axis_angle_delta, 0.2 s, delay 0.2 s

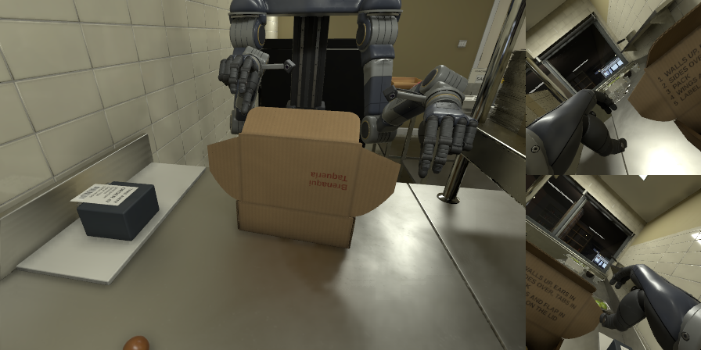R 528 -128 280, 74 0 -67, 67 0 74, 58, tips 15 10 124, 24 84 125, 7 83 125, -10 40 66, -22 39 59. L 625 232 191, 53 -15 -83, -81 22 -55, 58, tips 15 -10 124, 24 -83 125, 7 -83 125, -10 -40 66, -21 -39 60. Base. Camera 1100 17 404, -87 -15 -46, -17 99 0

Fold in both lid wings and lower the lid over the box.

right position: 6.6 -6.7 -2.3; rotation: -0.03 0.96 0.26 9.9; gripper: 5.8; thumb: 0.0 0.0 0.0; index: 0.1 0.0 0.0; middle: 0.1 0.0 0.0; ring: 0.0 0.0 0.0; little: 0.0 0.0 0.0
left position: 5.2 -1.9 -0.4; rotation: -0.10 -0.48 0.87 3.3; gripper: 5.8; thumb: 0.0 0.0 0.0; index: 0.0 0.0 0.0; middle: 0.0 0.0 0.0; ring: 0.0 0.0 0.0; little: 0.0 0.0 0.0
base: 0.0 0.0 0.0
